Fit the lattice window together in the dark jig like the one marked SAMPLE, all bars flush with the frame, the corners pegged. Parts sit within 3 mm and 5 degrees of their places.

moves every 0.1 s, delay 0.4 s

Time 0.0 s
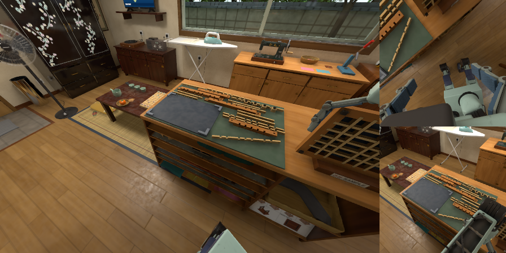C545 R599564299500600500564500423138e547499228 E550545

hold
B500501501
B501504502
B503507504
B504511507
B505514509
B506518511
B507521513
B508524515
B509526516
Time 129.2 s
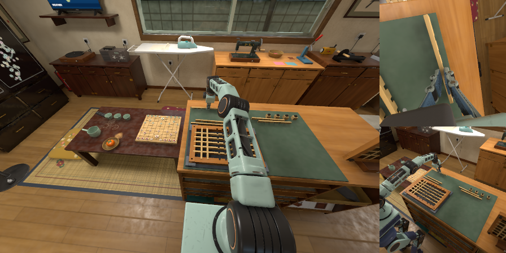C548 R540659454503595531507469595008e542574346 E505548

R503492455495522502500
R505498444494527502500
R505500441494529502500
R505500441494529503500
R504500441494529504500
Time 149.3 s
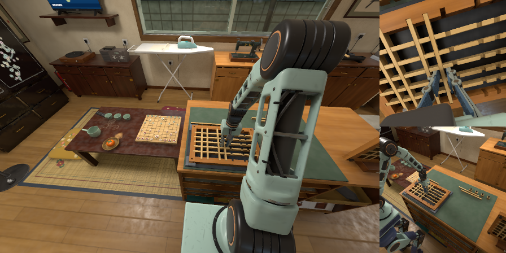C548 R555660361500600499600500493019e547518312 E505548

R499488503500498500500
R497492510500494500500
R494496516500488500500
R492499522500480500500
R491500525500475500500
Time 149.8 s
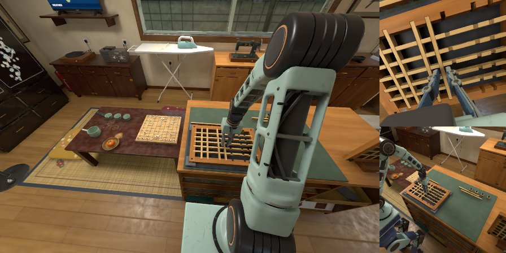C547 R555655361500600500600500493019e547515308 E505548

R491500528500473500500
R491500529500474500500
R490501530500474500500
R489501530501473501500
R489501530501473501500
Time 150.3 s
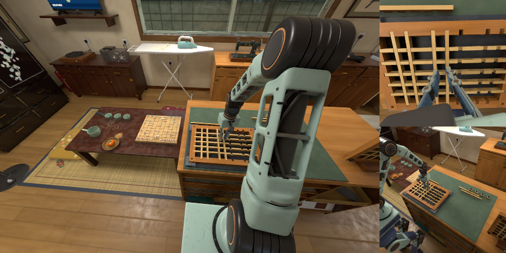C548 R552653372500600500596500526019e548519314 E505548

R490501530500473500500
R490501530500473500500
R489501530501473500500
R490501529501474500500
R490501528501475500500
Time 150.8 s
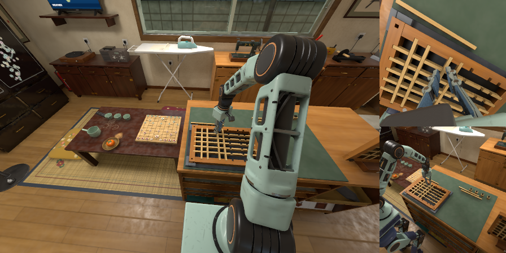C547 R546653389500600499571500570019e551528323 E505548

R491500526501477500500
R492500522500480500500
R494501516500485501500
R497501510501491500500
R499500504501496500500
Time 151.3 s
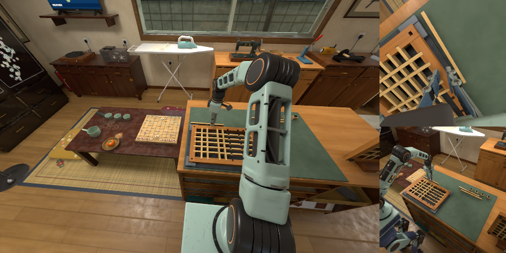C548 R540654406501600500525500597019e552540331 E505548

hold
R500500500
hold
R500501500
R499506500
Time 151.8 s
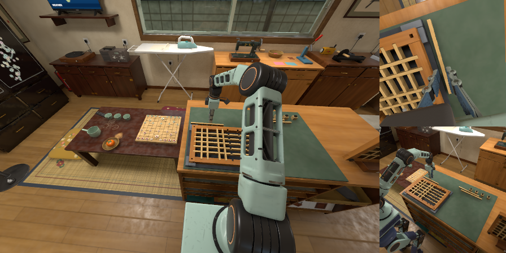C547 R539654411500600500509500600019e551544334 E505548

R499512500
R499516500
R500516500
R500513500
R500509500
R500506500
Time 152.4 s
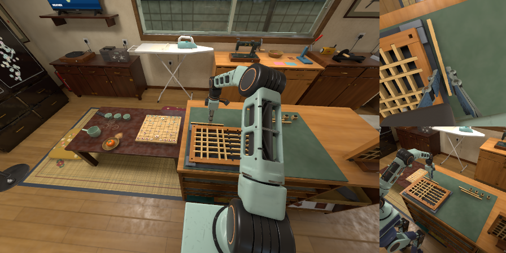C548 R538657411500600500509500600019e551546335 E505548

R501504500
hold
R500500500
hold
hold
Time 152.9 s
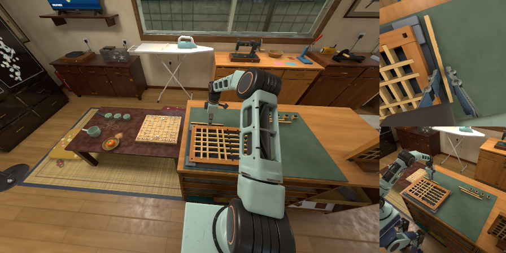C548 R538663411500600500509500600019e551549337 E505548

R500500500500500500480
hold
hold
hold
hold
hold
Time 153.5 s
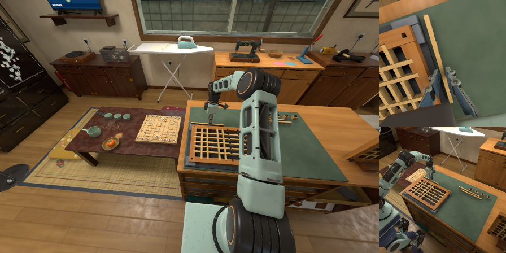C548 R538663411500600500509500600009e551549337 E505548

R500496500
R500486500
R500477500
R500474500
R501476497500502500500
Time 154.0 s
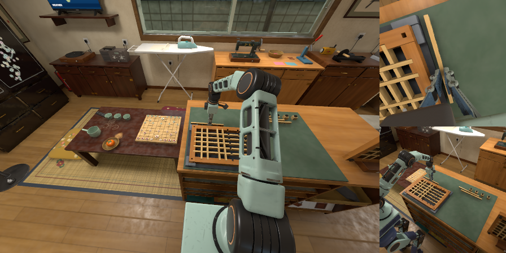C548 R538662411500600500509500600008e551548336 E505548

R504480491500506500500
R508485484500512500500
R513492477499521500500
R515497472499527500500
R516499469500529500500
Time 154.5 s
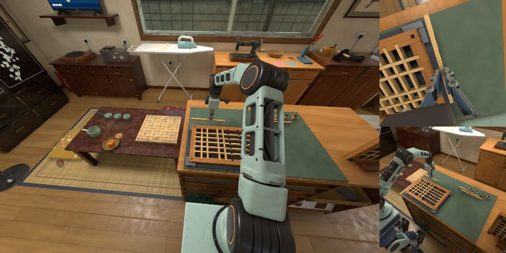C548 R539650409500600500513500599008e551540332 E505548

R517500468500528500500
R517500468499528500500
R517500468499529500500
R517500467499529500500
R517499468500528500500
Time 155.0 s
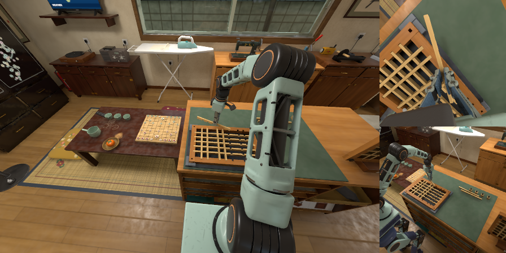C547 R547648394500600501557499582008e552528322 E505548

R517500468500528500500
R517500468499529500500
R517500468499529500500
R515501471499527500500
R512504477500523500500
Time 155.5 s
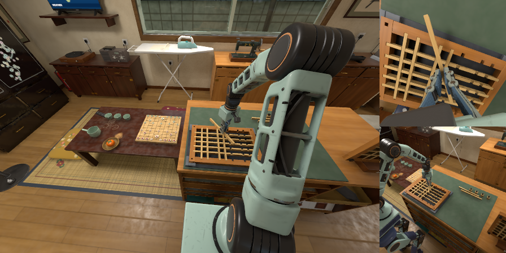C547 R557648374500600501594500535008e552518312 E505548

R508508484500517500500
R505512489499509500500
R504513493
R502507498
hold
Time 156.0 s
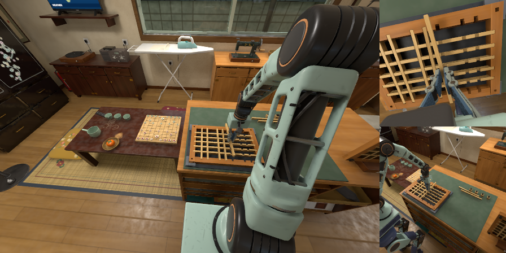C547 R564650362500600501600500493008e551514305 E505548

hold
hold
hold
R500501500
R500502500
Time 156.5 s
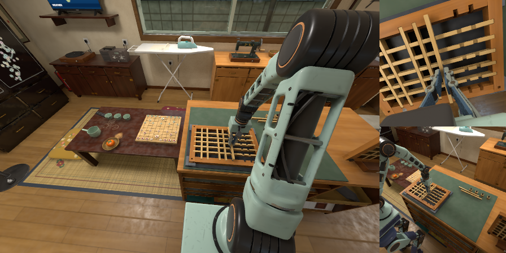C548 R564653360500600500600500492008e551515307 E505548

R500504500
R500505500
R500506500
R500506500
R500505500
R500505500
R500506500
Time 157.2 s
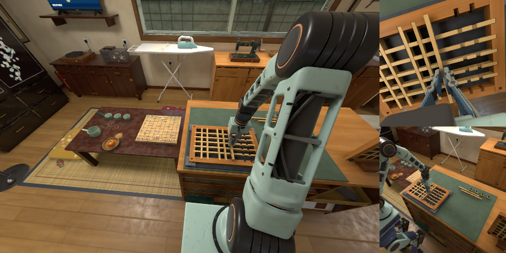C548 R564655360500600500600500493008e552516308 E505548

R500506500
R500506500
R500505500
R500503500
R500502500
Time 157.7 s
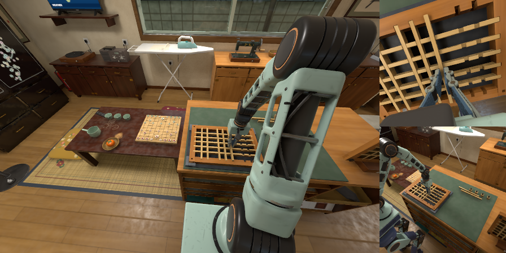C547 R564658360500600500600500493008e552517310 E505548

hold
hold
R500500500
hold
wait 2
R500500500500500500511
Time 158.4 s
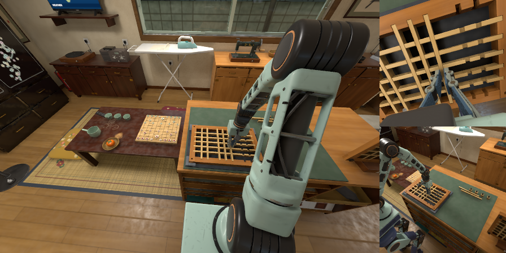C547 R564659361500600500600500493008e553518311 E505548

hold
hold
hold
R500499500
R500494500
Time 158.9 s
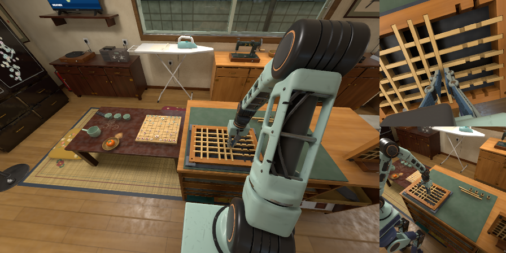C548 R564659360500600500600500493019e553518311 E505548

R500489500
R500487500
R500487500
R500491500
R500494501
hold
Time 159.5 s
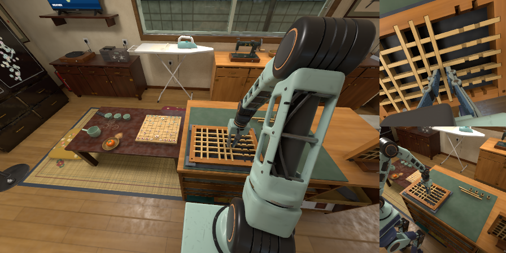C548 R564656361500600500600500493019e552516308 E505548

hold
hold
B500499500
B500496500
B500493500
